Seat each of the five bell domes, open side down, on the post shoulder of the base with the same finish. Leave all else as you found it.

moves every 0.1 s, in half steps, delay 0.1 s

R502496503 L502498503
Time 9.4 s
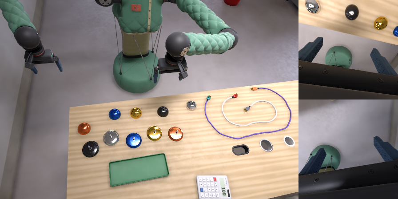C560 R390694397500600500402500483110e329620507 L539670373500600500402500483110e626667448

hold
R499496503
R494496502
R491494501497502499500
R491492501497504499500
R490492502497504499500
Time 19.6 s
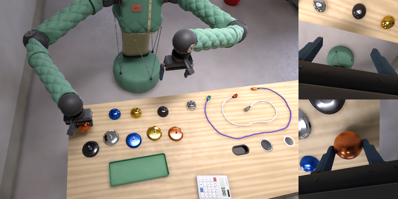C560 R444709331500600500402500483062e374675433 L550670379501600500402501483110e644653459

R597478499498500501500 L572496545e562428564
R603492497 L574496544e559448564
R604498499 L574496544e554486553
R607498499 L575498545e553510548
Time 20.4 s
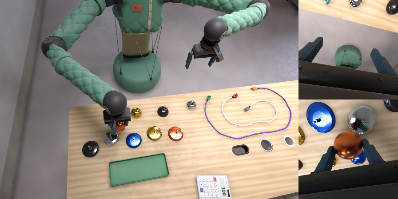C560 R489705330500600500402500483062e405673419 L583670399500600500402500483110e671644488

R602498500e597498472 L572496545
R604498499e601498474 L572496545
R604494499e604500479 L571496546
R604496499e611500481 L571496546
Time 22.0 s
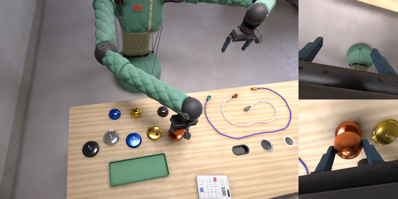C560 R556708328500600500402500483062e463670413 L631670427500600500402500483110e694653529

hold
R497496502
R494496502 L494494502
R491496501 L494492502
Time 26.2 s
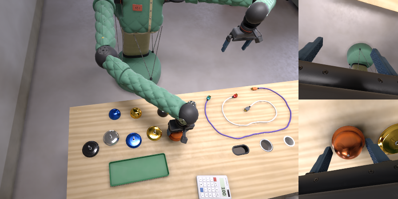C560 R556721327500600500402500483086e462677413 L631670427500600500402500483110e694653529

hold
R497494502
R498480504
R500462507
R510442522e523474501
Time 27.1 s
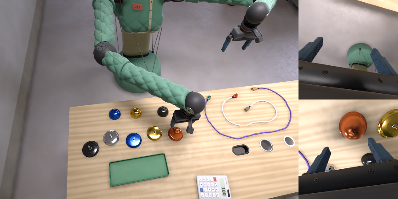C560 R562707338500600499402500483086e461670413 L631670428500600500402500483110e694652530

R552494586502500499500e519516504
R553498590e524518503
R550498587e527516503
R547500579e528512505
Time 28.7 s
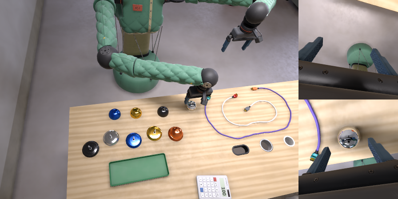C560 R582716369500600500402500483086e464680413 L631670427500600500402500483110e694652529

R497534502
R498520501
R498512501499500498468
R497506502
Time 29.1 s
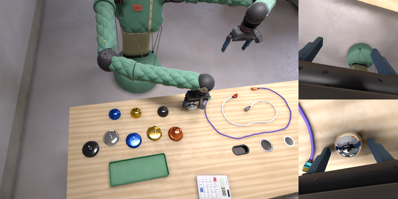C560 R582723369500600500402500483086e464684414 L631670427500600500402500483110e694652529

R497500502500500500500
hold
hold
hold
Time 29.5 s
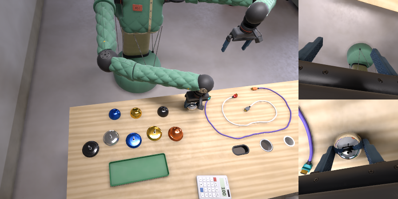C560 R582724369500600500402500483063e464684414 L631670427500600500402500483110e694652529

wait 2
R497478502e513488501
R496456501
R484428494
R468416488
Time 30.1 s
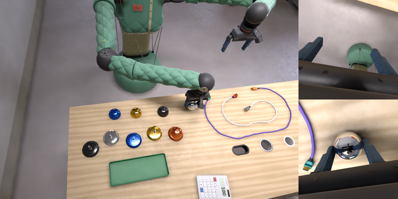C560 R582720369500600500402500483063e463681413 L631670427500600500402500483110e694652529

R440426476
R418454466e453482496
R407478460e442490497
R404492459
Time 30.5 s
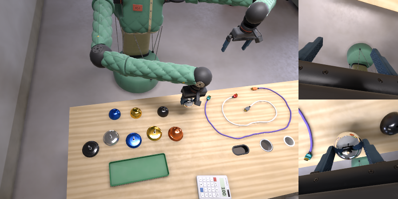C560 R567705362500600500402500483063e450674412 L631670427500600500402500483110e694653529

R404496459
R403496458
R400496457
R401498459e447504505
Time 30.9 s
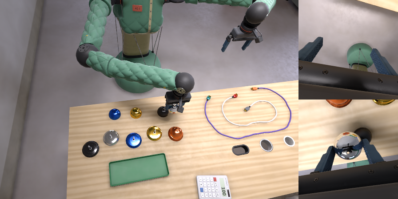C560 R546705353501600500402500482063e434675413 L631670427500600500402500483110e694653529

R400498457e449502506
R402496461e453500506
R401498459e457504508
R403496458e460504508 Le499502491
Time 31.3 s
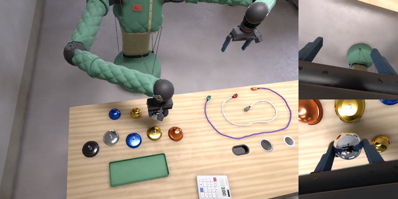C560 R524706343500600500402500483063e420675415 L631670427500600500402500483110e694653530

R401494459e461498507
R398500458
R403494458
R403494458
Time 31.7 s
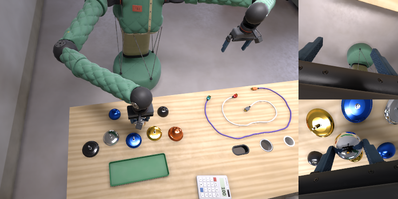C560 R503705333500600500402501482063e409674417 L631670427500600500402500483110e694654529

R403498458e476498507
R404500459e478494508
R415502464
R428506470
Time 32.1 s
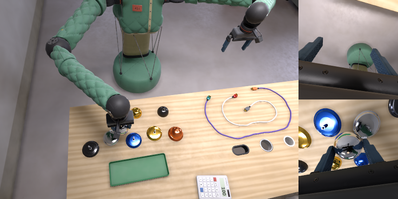C560 R482705324500600500402500483063e401673420 L631670427500600500402500483110e694653530

R450510481
R474512491
R489508498
hold
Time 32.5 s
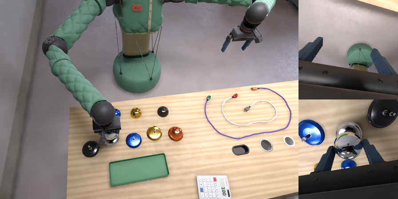C560 R473708320500600500402500483063e398674421 L631670427500600500402500483110e694653530

hold
R499510503
R499524503
R498532501
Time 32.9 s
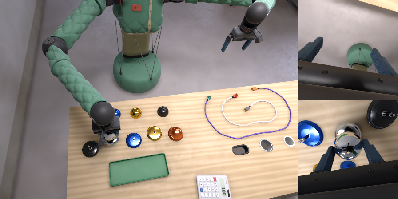C560 R473711320500600500402500483063e398676421 L631670427500600500402500483110e694653530

R498530501
R498522504
R498510504
R498504501
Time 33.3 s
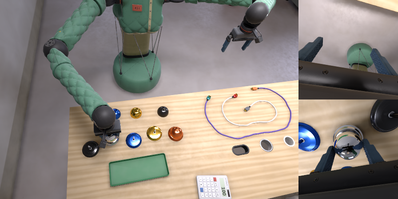C560 R473717320500600500402500482063e398679421 L631670427500600500402500483110e694653530

R498502501
R498504501
R497504502
hold
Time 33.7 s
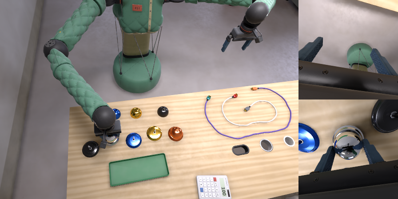C560 R473718320500600500402500483063e398680421 L631670427500600500402500483110e694653530

hold
hold
R498502501
R498506501
R498506501
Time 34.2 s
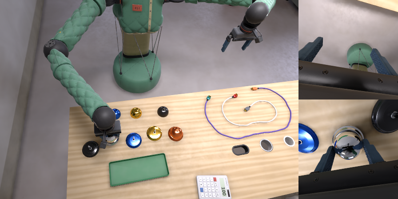C560 R473719320500600500402500483063e398680421 L631670427500600500402500483110e694653530

R498504501500500500523
hold
hold
hold
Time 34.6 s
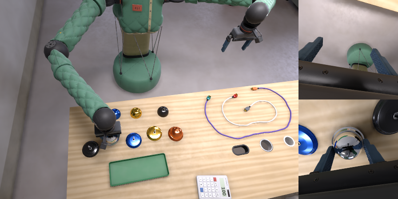C560 R473720320500600500402500483085e398681421 L631670427500600500402500483110e694653530

R498496504
R498480504
R497458509e511484495
R500438532e497476499
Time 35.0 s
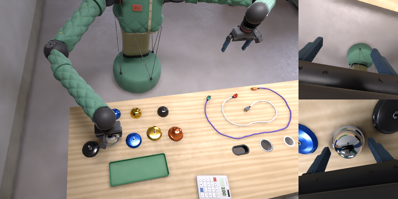C560 R473718320500600500402500483086e397679421 L631670427500600500402500483110e694653530

R501428558e480478506
R504450583e464492515
R503476600e451510524
R504496604e453516523 Le496500488
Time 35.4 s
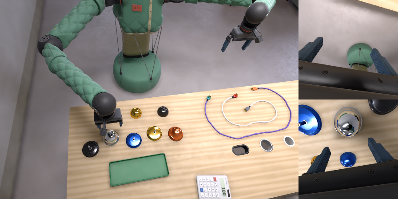C560 R474706335500600499402500483086e386676426 L631670427500600500402500483110e694652530

R504506594e462516522
R502516567 Le495510486
R501514536e492516506
R500516517e502510499
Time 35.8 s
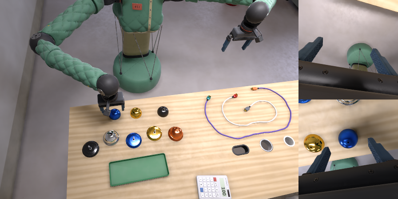C560 R475708352500600499402500483086e378679431 L631670428500600500402500483110e694653530

hold
L498498504
hold
R498500501
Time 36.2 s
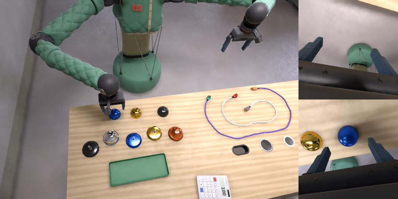C560 R475709353500600500402500483086e378678431 L631670427500600500402500483110e694653529

R498510501
R498522501
R497538502
R497548502
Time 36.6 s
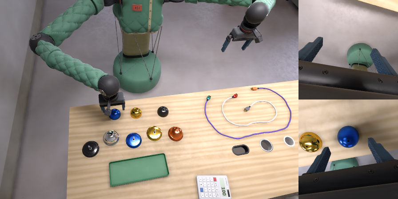C560 R475713353500600500402500483086e378681431 L631670427500600500402500483110e694653530

R498546501
R498534501
R499524503
R499514503499500498468
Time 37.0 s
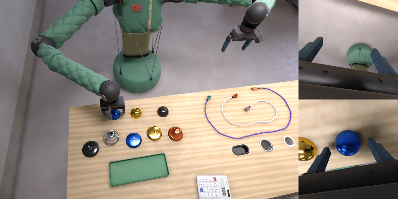C560 R475723353500600500402500483086e377685432 L631670427500600500402500483110e694653530

R498506501
R497500502500500500500
R498498501
hold
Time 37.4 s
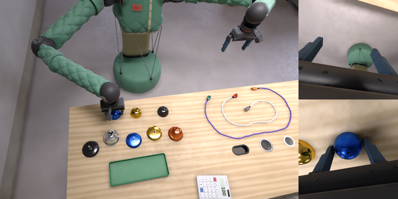C560 R475724353500600500402500483063e377686432 L631670427500600500402500483110e694653530

hold
hold
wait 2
R498482501
R500460500e512484492
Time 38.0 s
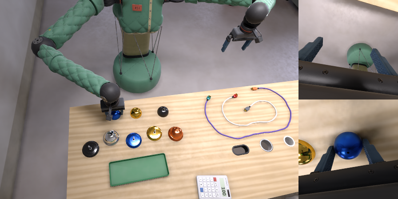C560 R475723352500600500402500483063e377685432 L631670427500600500402500483110e694653530

R507434493e525470483
R515418480e539468475
R530428460e564470463
R548448440e584474456
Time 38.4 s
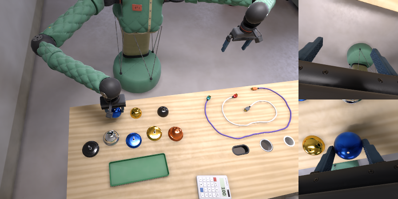C560 R479708347501600500402501483063e384678428 L631670428500600500402500483110e694653530

R556472427
R559490423
R560498425
R556500427
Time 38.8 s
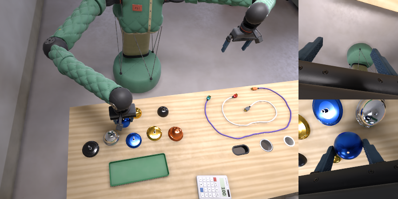C560 R492705331500600501402501483063e404674419 L631670427500600500402500483110e694653529

R549502434
R538508449e587494479
R524512469
R510512483
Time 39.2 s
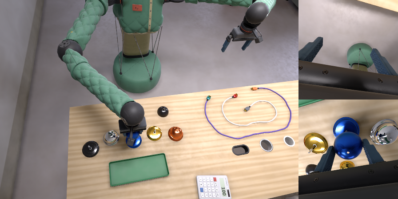C560 R501707319500600501402500483063e420672415 L631670427500600500402500483110e694653530

R501508494
hold
hold
R497512499
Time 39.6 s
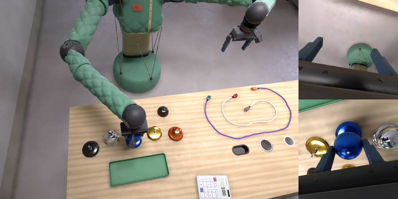C560 R502708318500600500402500482063e421673414 L631670427500600500402500483110e694653530

R496526498
R496532501
R497530502
R497520502
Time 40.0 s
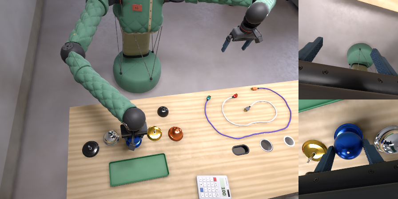C560 R502715317500600500402500483063e421677415 L631670427500600500402500483110e694653529

R498508501
R498504501
R499504503
R498504504
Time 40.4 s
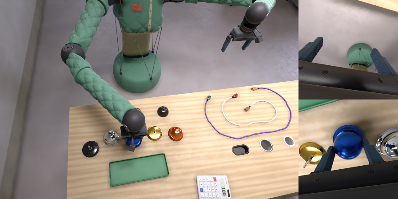C560 R502717317500600500402500483063e421678415 L631670427500600500402500483110e694653530

R497504502
hold
hold
hold
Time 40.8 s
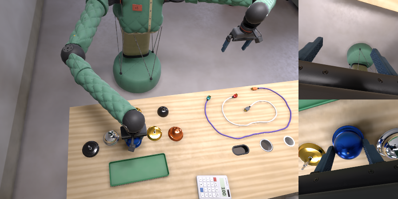C560 R501718317500600500402500483063e420678415 L631670427500600500402500483110e694653530

R499502503
R498506501
R498506501
R497504502500500500523
hold
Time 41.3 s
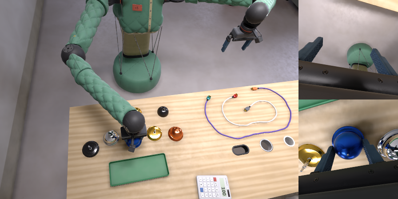C560 R502720317500600500402500483063e421679415 L631670427500600500402500483110e694653530

hold
hold
hold
hold
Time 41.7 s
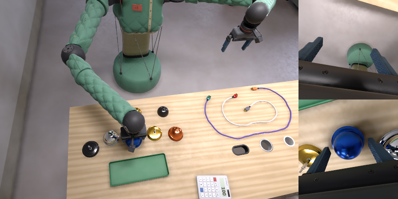C560 R501720317500600500402500483086e420679415 L631670427500600500402500483110e694653530

R499494503
R499482503
R498464508e517486496
R499444523e503478501
R499432544e490478502 Le496504488
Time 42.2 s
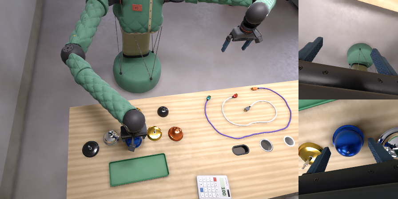C560 R502715318500600500402500483086e419676415 L631670427500600500402500483110e694652530

R502444569e472486505
R500472588
R503484595
R503496600
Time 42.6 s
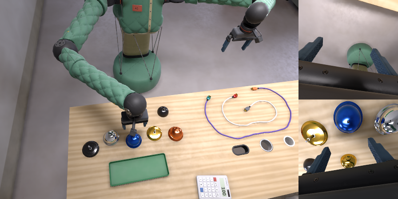C560 R502706334500600499402500483086e407675418 L631670427500600500402500483110e694654529

R503506593
R500510580e471516510
R502512555
R500514529
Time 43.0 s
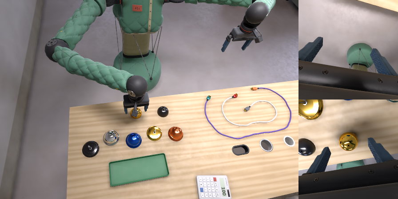C560 R503707353500600499402500483086e398677421 L631670427500600500402500483110e694654529

R499510513
R496504505
hold
hold
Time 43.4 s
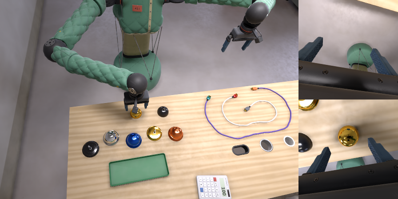C560 R503709355500600500402500483086e398679421 L631670427500600500402500483110e694654529

R498508504
R499524503
R498540501
R498546501
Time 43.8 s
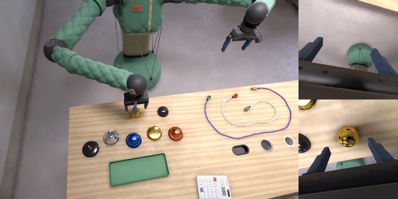C560 R503712355500600500402500483086e397680421 L631670427500600500402500483110e694654529

R497544502
R497536502
R498522501
R498512501500500500468
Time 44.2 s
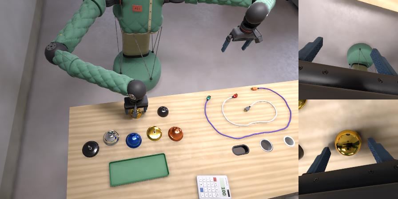C560 R503723355500600500402500483086e397686422 L631670427500600500402500483110e694654529

R498506501
hold
hold
hold
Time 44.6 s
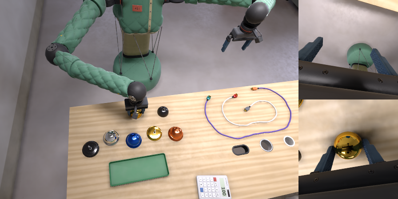C560 R503724355500600500402500483063e397686422 L631670427500600500402500483110e694654529

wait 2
R498480501
R502456499e513478494
R510430490
R523414477
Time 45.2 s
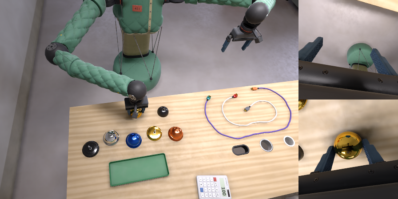C560 R504719355500600500402500483063e399681421 L631670427500600500402500483110e694654529

R541426454
R556456437
R567478425
R565494426497500499500e614484475
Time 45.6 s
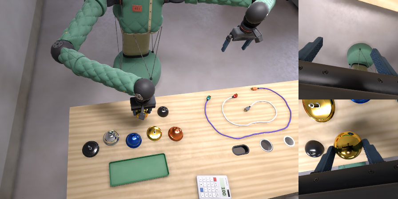C560 R513706345500600501402500482063e411676417 L631670427500600500402500483110e694654529

R559502435e606488480
R550506446e597494486 Le497500492
R531512464
R514512481
